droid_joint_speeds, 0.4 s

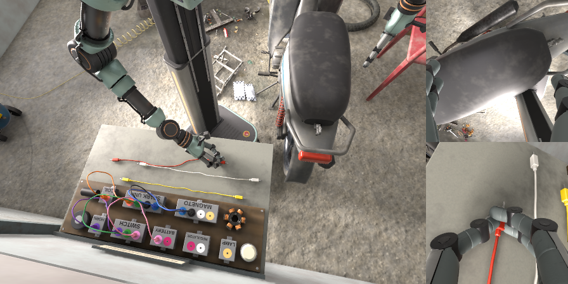R joints -42 15 91 101 -15 -40, 276 -266 17, 72 27 -64, 61 -69 39, 0, tips 0 -5 143, 12 0 143, -12 14 147. L joints 19 16 93 16 -112 91, 502 326 221, 0 0 -100, 0 -100 0, 126, tips 0 75 145, 12 -74 147, -12 -74 147. Torso joints 917. Base. Camera 501 -447 844, -32 24 -91, 76 64 -10

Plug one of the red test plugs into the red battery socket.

[-0.06, 0.04, 0.12, -0.18, 0.02, 0.22, 1.00, 0.000, -0.032, 0.022, 0.000, 0.027, 0.015, 0.000, 0.022, 0.012, 0.00, 0.00, 0.00, 0.00, 0.00, 0.00, 0.00, 0.000, 0.000, 0.000, 0.000, 0.000, 0.000, 0.000, 0.000, 0.000, 0.000, 0.000, 0.000, 0.000]
